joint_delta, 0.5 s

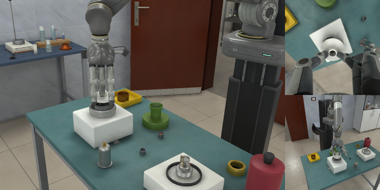R joints 30 48 -8 82 -7 58 -102, 582 -376 190, 1 0 -100, 70 71 0, 25, tips 0 -25 176, 30 105 172, 0 23 178, -30 95 176. Torso joints 875. Camera 1353 362 627, -75 -53 -40, -59 81 2

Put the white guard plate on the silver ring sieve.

R503520504495506481505485t500509497i500503498m500486495r500500500
